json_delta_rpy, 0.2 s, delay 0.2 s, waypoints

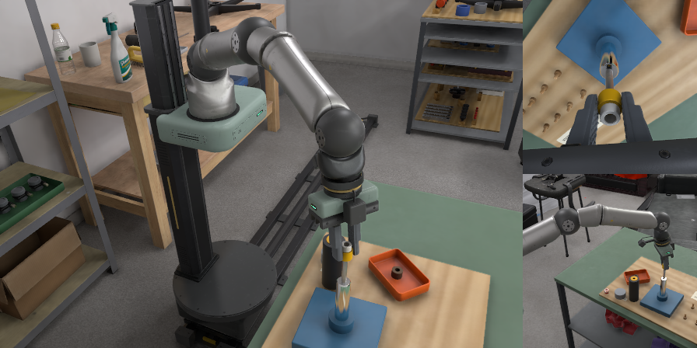R 616 -475 237, 12 -10 -99, 64 77 0, 23. Base. Camera 780 -1072 801, -40 74 -54, 89 45 -5

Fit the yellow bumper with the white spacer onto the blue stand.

{"arm": {"position": {"x": -0.2, "y": 0.4, "z": -11.7}, "rotation": {"roll": 0.0, "pitch": 0.0, "yaw": 0.1}, "grip": 0.13}, "base": {"forward": 0.0, "left": -0.1, "turn_left": 0.0}}
